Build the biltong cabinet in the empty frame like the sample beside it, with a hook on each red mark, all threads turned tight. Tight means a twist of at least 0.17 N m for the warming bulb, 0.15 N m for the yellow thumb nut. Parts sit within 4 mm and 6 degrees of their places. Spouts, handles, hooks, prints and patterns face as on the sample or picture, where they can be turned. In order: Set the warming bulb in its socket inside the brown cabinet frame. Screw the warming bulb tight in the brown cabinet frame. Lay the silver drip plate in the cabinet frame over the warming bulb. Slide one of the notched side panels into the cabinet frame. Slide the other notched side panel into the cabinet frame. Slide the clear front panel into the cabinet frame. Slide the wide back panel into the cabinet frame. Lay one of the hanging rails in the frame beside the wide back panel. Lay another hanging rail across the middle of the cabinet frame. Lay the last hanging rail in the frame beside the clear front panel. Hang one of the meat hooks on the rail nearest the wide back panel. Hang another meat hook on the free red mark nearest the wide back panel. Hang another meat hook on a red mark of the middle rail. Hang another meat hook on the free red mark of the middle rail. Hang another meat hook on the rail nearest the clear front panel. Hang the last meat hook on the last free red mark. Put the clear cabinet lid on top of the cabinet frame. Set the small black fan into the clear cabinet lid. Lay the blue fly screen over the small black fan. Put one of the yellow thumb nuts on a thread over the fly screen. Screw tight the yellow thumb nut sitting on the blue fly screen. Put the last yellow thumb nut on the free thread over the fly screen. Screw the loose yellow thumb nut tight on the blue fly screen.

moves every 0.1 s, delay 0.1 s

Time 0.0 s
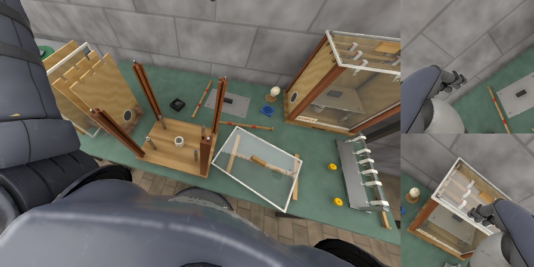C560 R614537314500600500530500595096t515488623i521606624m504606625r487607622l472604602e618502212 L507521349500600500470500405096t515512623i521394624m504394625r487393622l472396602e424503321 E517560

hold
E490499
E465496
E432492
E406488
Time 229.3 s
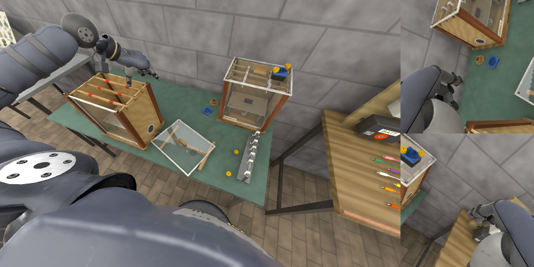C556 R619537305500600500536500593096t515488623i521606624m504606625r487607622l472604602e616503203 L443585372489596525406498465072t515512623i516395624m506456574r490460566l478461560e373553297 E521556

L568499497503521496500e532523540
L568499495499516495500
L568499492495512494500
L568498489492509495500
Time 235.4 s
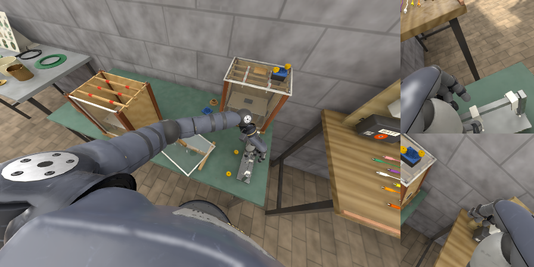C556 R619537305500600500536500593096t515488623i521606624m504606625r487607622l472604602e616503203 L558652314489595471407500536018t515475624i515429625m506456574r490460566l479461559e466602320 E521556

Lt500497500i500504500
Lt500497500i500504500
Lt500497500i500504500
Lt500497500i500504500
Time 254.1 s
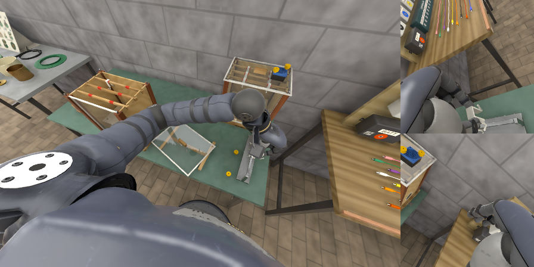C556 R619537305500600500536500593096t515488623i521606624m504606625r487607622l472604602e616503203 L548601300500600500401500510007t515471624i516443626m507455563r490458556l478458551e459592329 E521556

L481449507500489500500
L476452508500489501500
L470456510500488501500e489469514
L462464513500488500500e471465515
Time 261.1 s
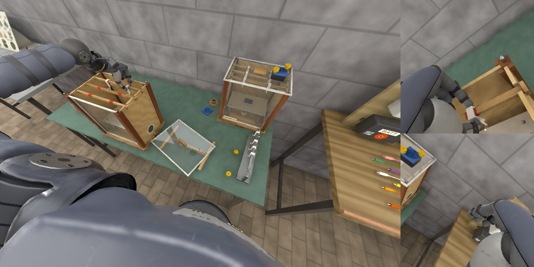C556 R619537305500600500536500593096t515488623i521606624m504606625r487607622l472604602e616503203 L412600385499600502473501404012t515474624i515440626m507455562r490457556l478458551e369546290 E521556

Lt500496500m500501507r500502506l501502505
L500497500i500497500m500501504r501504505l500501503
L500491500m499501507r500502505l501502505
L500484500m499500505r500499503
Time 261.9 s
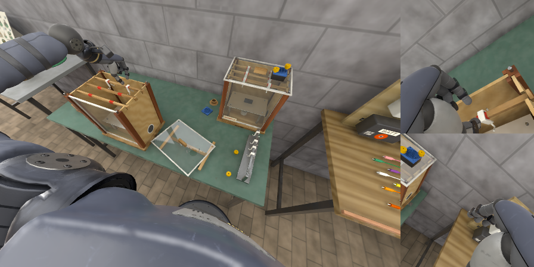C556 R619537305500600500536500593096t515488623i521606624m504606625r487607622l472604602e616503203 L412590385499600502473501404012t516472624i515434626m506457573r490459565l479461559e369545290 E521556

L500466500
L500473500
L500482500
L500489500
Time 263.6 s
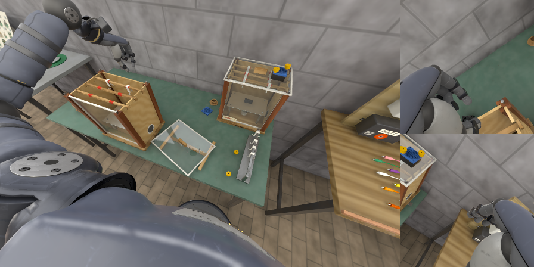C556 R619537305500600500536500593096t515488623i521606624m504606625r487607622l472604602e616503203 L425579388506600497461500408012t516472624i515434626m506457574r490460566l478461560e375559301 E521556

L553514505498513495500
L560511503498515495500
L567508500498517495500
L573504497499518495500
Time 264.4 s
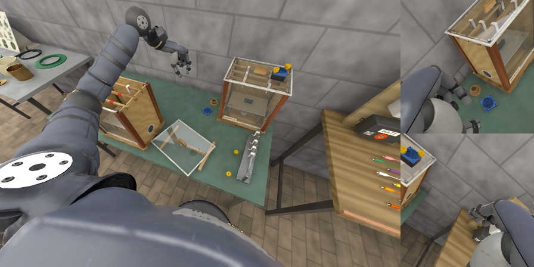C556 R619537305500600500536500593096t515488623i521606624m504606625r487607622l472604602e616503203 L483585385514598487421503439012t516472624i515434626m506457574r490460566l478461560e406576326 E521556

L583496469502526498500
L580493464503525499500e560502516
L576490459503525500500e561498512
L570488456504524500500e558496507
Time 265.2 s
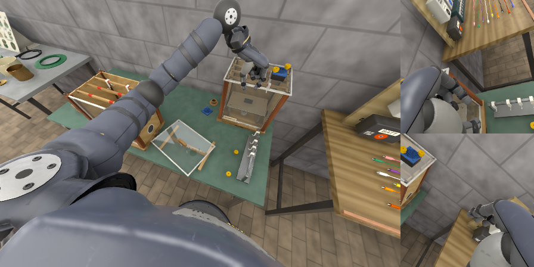C556 R619537305500600500536500593096t515488623i521606624m504606625r487607622l472604602e616503203 L545578351504599489400505508012t516472624i515434626m506457574r490460566l478461560e455574337 E521556

L536490459506517501500
L530492463505514501500
L523493468504512500500e528495492
L517495475503509500500
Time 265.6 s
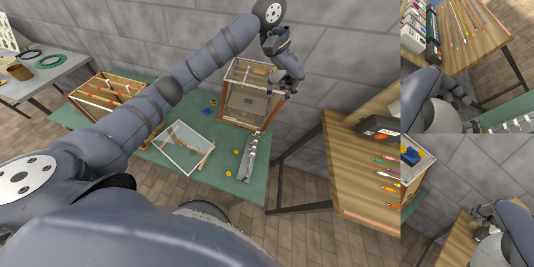C556 R619537305500600500536500593096t515488623i521606624m504606625r487607622l472604602e616503203 L560574334500600497405501532012t516472624i515434626m506457574r490460566l478461560e471569335 E521556

L512496482502507500500
L507497489501504500500
L503499495
L500500499500500500500
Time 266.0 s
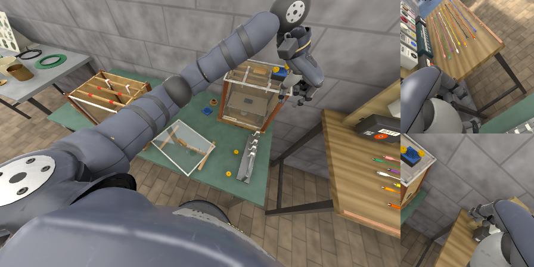C556 R619537305500600500536500593096t515488623i521606624m504606625r487607622l472604602e616503203 L565572327500600500408500540012t516472624i515434626m506457574r490460566l478461560e479568332 E521556

hold
hold
L500491500t500502500i500499499e499489503
L500485500t500511500i500491499e497481505
L500489501t500511500i500489500
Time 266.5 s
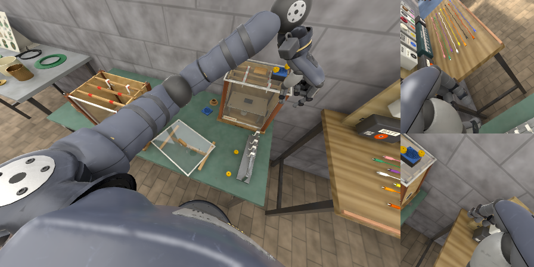C556 R619537305500600500536500593096t515488623i521606624m504606625r487607622l472604602e616503203 L565571327500600500409500540012t516472624i515434625m506457574r490460566l478461560e479566333 E521556

L500500500
L500515500
L500529501
L500541502
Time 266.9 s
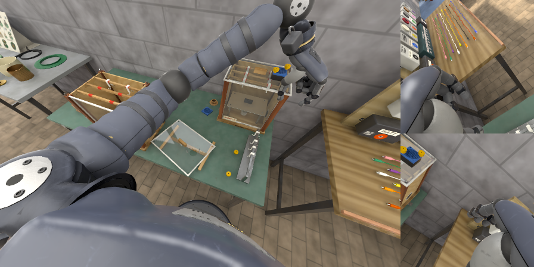C556 R619537305500600500536500593096t515488623i521606624m504606625r487607622l472604602e616503203 L565571327500600500408500540028t515482624i515423625m506457574r490460566l478461560e478565334 E521556

L500549503
L501553502
L501555501
L501555502
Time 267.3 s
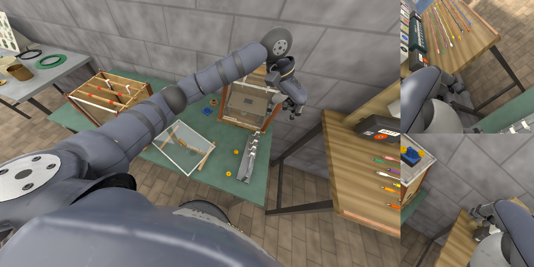C556 R619537305500600500536500593096t515488623i521606624m504606625r487607622l472604602e616503203 L565591328500600500408500540028t515483624i515423625m506457574r490460566l478461560e474577332 E521556

L500555502
L500555502
L501554502
L501554501e495520490
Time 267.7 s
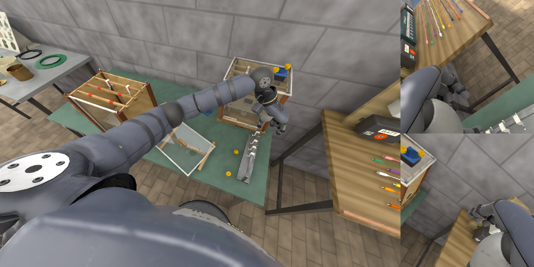C556 R619537305500600500536500593096t515488623i521606624m504606625r487607622l472604602e616503203 L565615329500600500408500540028t515483624i515423625m506457574r490460566l478461560e470589327 E521556

L500553500
L499547499
L498540496
L498528495
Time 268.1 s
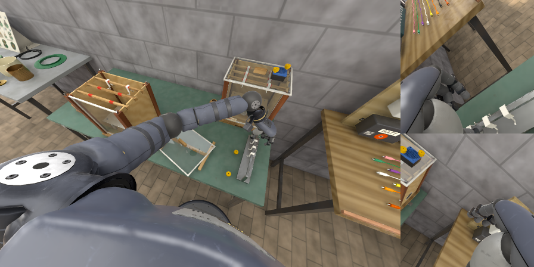C556 R619537305500600500536500593096t515488623i521606624m504606625r487607622l472604602e616503203 L565638329500600500408500540028t515483624i515423625m506457574r490460566l478461560e469597323 E521556

L498517495
L498508496
hold
L500500500
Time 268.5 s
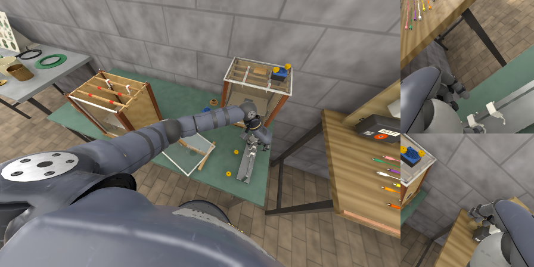C556 R619537305500600500536500593096t515488623i521606624m504606625r487607622l472604602e616503203 L565647327500600500409500540028t515483624i515423625m506457574r490460566l478461560e468601320 E521556

hold
L500500499t500495500i500504500
L498504495i500505500
L495508491500501500500t500495500i500505500
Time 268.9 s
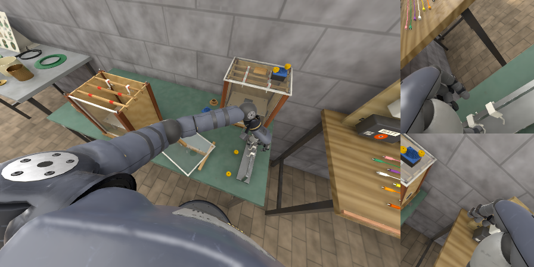C556 R619537305500600500536500593096t515488623i521606624m504606625r487607622l472604602e616503203 L565647327500600500408500540027t515482624i515424625m506457574r490460566l478461560e468601320 E521556

L494511489t500496500i500505500
L495512490500501500500i500505500
L496511494t499497500i499505500
L499508498t499497500i499505500
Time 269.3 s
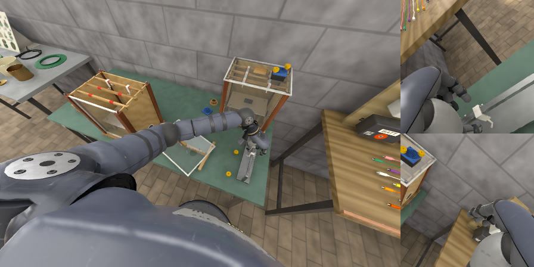C556 R619537305500600500536500593096t515488623i521606624m504606625r487607622l472604602e616503203 L563651323500600500409500541018t516476624i516430626m506457574r490460566l478461560e465604318 E521556

L500505499t500496500i500505500
Lt500496500i500506500
Lt500496500i501506500
Lt500496500i501506500
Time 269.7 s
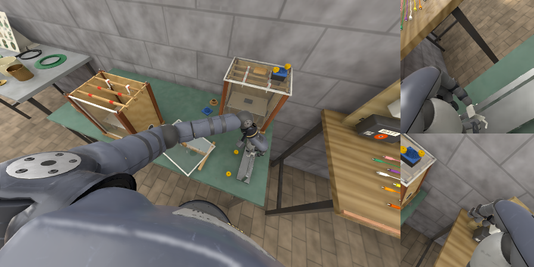C556 R619537305500600500536500593096t515488623i521606624m504606625r487607622l472604602e616503203 L562653322500600500409500542011t515472624i515436626m506457574r490460566l478461560e465605317 E521556

Lt500496500i501506500
Lt500500499i500502499
Lt500496499i500506498m500500499l501500499
Lt501491497i501509496m500500497r500500497l501500497
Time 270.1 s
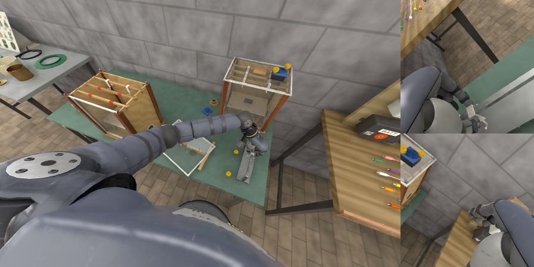C556 R619537305500600500536500593096t515488623i521606624m504606625r487607622l472604602e616503203 L562653322500600500409500542007t515470624i516440626m506457574r490460566l478461560e465605318 E521556

Lt501488497i502511496
Lm500500497r500500497
Lm500500497r500500497l501499497
Lm500500497
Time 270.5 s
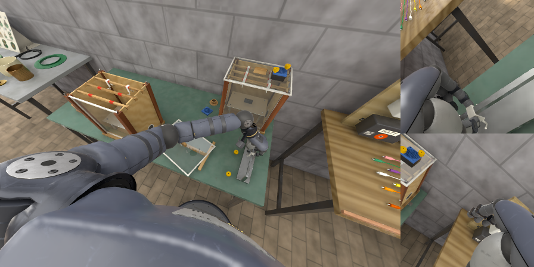C556 R619537305500600500536500593096t515488623i521606624m504606625r487607622l472604602e616503203 L562653322500600500409500542006t515470624i516442625m506457571r490460563l479461557e465605318 E521556

L500499500m500500497r500500497
L500492500m500500497r500500497l500500498
L500483500
L500474500m500500497r500499498l500500498
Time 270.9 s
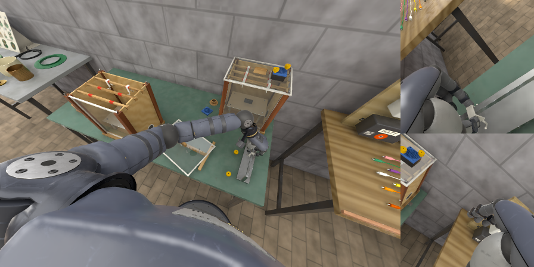C556 R619537305500600500536500593096t515488623i521606624m504606625r487607622l472604602e616503203 L562652322500600500409500542006t515470624i516442625m506456568r490460560l479460554e465605318 E521556

L500468500
L499462500500499500500m500500497r500499499l500499499
L499459500500498500500
L498453501500496500500m500499498r499499499l500499499
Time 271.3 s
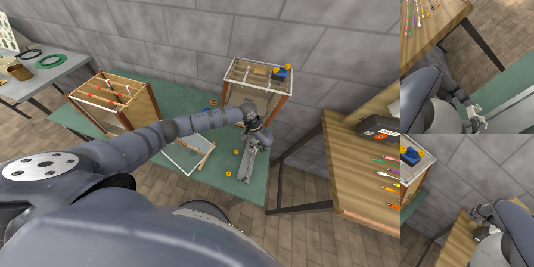C556 R619537305500600500536500593096t515488623i521606624m504606625r487607622l472604602e616503203 L562639322500600500409500541006t515470624i516442625m506456565r491459558l479460552e465601321 E521556

L496448501499494501500e499479515
L494447501499493501500
L493447501500493500500r500499499l500499500
L490447501500492500500
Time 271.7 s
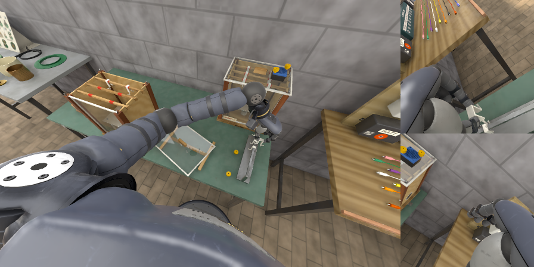C556 R619537305500600500536500593096t515488623i521606624m504606625r487607622l472604602e616503203 L561618323500600500406500534006t515470624i516442625m506455563r490459557l478459551e464593327 E521556

L487448501500492500500
L483450502500491500500
L480451503500490500500
L475453504500490501500
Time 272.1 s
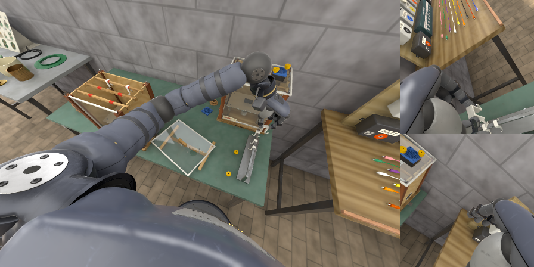C556 R619537305500600500536500593096t515488623i521606624m504606625r487607622l472604602e616503203 L555595323500600500402500522006t515470624i516442625m506455563r490458556l478458551e463584332 E521556

L470456504499490501500
L464461505500489500500
L460466505500489500500
L455472506500489500500
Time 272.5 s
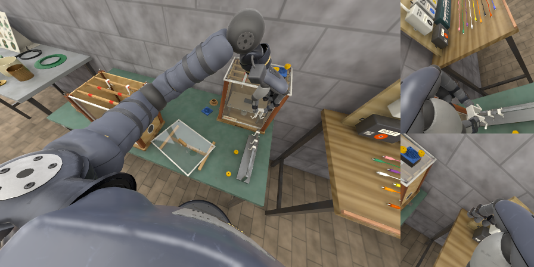C556 R619537305500600500536500593096t515488623i521606624m504606625r487607622l472604602e616503203 L543576325500600500400500506006t515470624i516442625m506455563r490458556l478458551e456575337 E521556

L451479506499489501500
L449486507499488501500
L448490507500488501500e449491499
L447493508500488501500e442487495
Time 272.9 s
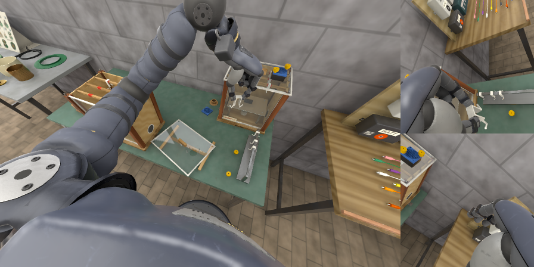C556 R619537305500600500536500593096t515488623i521606624m504606625r487607622l472604602e616503203 L522566328500600500401500488006t515470624i516442625m506455563r490458556l478458551e441572338 E521556

L447494509500488500500e444491489
L447496510500487500500t502488497i501510497r500499500
L447499511499487501500
L448500512499488501500
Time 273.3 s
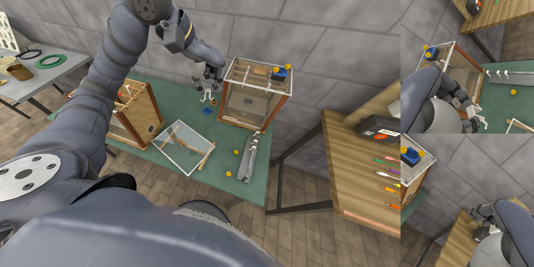C556 R619537305500600500536500593096t515488623i521606624m504606625r487607622l472604602e616503203 L500564332501600500405501470006t515470624i516442625m506455563r490458556l478458551e417568334 E521556

L449501513500488501500
L449503515500487500500
L449506516500487500500
L449508517500488501500
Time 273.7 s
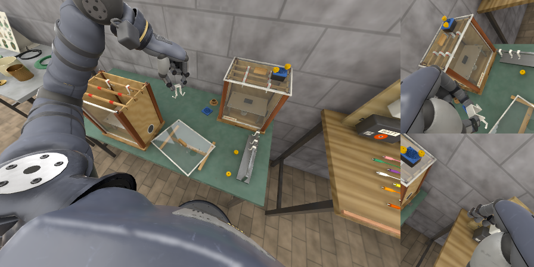C556 R619537305500600500536500593096t515488623i521606624m504606625r487607622l472604602e616503203 L477564338501600500412501452006t516469624i516441626m506455563r490457556l478458551e394567321 E521556

L452510518500488501500
L461509516500490500500
L471508513500493500500
L476507511500494501500e477442456
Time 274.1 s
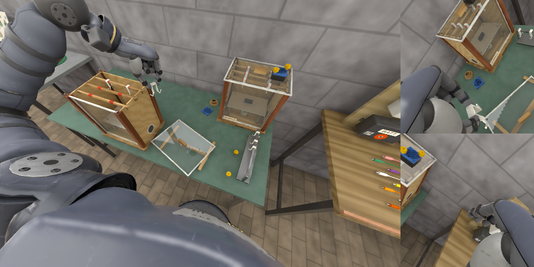C556 R619537305500600500536500593096t515488623i521606624m504606625r487607622l472604602e616503203 L457568345501600500422500438006t516469624i516441626m506455563r490457556l478458551e375559301 E521556

L474507512500493501500e485437456
L465509517500491500500e492448459
L456511521501489499500e496466465
L451511523501488499500e498480474
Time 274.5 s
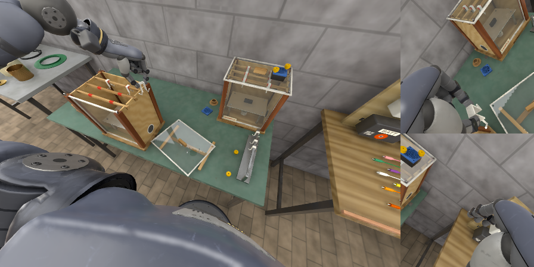C556 R619537305500600500536500593096t515488623i521606624m504606625r487607622l472604602e616503204 L445571351500600499429499430006t516469624i516441626m506455563r490457556l478458551e368535283 E521556

L451511524500489500500e499487483
L452510524500490500500e500492490
L453509523500490500500e499499494
L453507523500490501500t501490497e499502498
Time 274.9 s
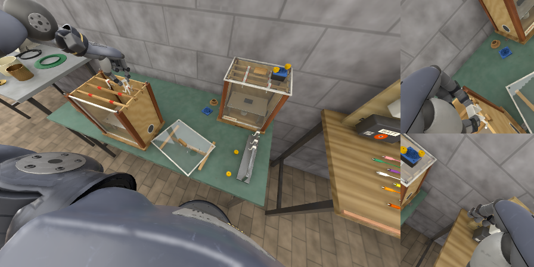C556 R619537305500600500536500593096t515488623i521606624m504606625r487607622l472604602e616503203 L424576361501600500441500419006t516469624i516441626m506455563r490457556l478458551e368529275 E521556

L453507523500491501500
L452507523500492501500
L452507524500492500500
L453508524500493500500
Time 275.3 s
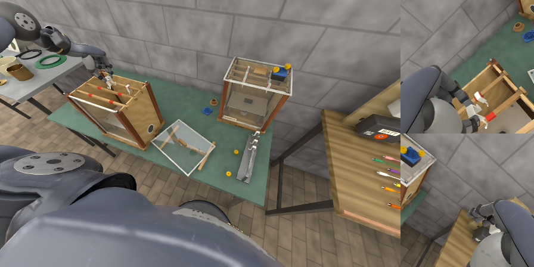C556 R619537305500600500536500593096t515488623i521606624m504606625r487607622l472604602e616503203 L403579371500600500453500412006t516469624i516441626m506455563r490457556l478458551e367531276 E521556

L456509522500494501500
L462511519501495501500
L470512515501496501500
L481511509
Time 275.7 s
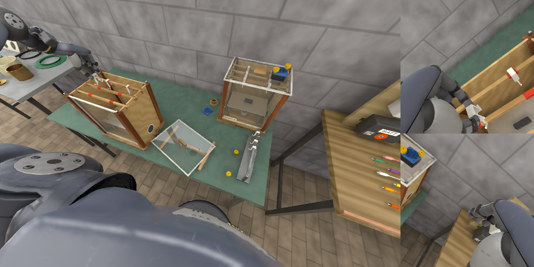C556 R619537305500600500536500593096t515488623i521606624m504606625r487607622l472604602e616503203 L384583381501600500461500408006t516469624i516441626m506455563r490457556l478458551e367537281 E521556

L491509505
L497505502
hold
hold
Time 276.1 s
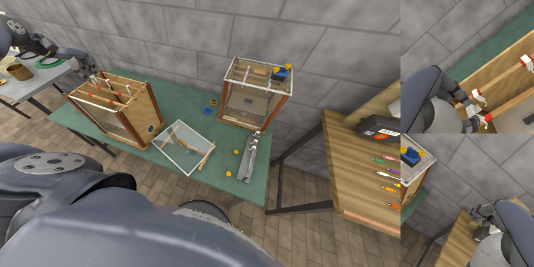C556 R619537305500600500536500593096t515488623i521606624m504606625r487607622l472604602e616503203 L379587384500600500463500407006t516469624i516441626m506455563r490457556l478458551e368539283 E521556

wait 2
L500501500
L500503499501501500500
L500505499502501500500
L500505499502500500500t500490497i502511496
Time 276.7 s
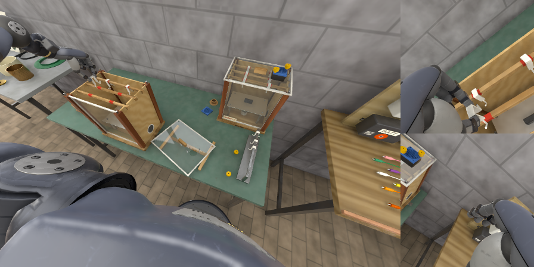C556 R619537305500600500536500593096t515488623i521606624m504606625r487607622l472604602e616503203 L379588384500600501462500407006t516469624i516441626m506455563r490457556l478458551e367539283 E521556

L500505499
L500505500501500500500
L500506500
L500506500
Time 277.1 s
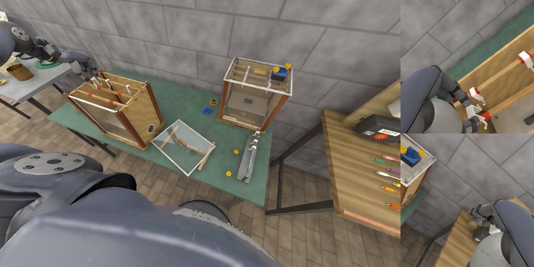C556 R619537305500600500536500593096t515488623i521606624m504606625r487607622l472604602e616503203 L379590384500600503462502407006t515469624i516441625m506455563r490457556l478458551e367538282 E521556

L500505500
L500505500
L500506500
L500506500
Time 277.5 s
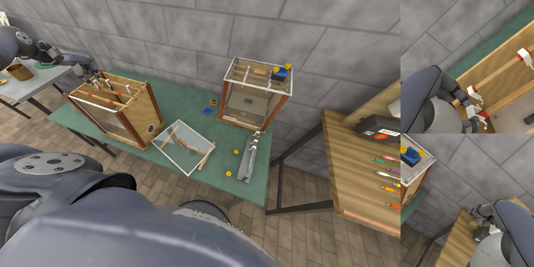C556 R619537305500600500536500593096t515488623i521606624m504606625r487607622l472604602e616503203 L379593384500600503462503408006t515469624i516441625m506455563r490457556l478458551e367538282 E521556

L500505500
L500505500
L500506500
L500506500
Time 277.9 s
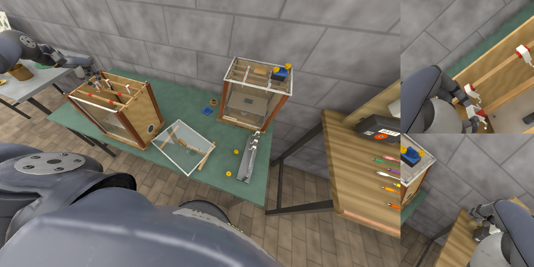C556 R619537305500600500536500593096t515488623i521606624m504606625r487607622l472604602e616503203 L379595384500600503462503408006t515469624i516441625m506455563r490457556l478458551e367539282 E521556

L500506500
L500505500
L501505500
L501505499
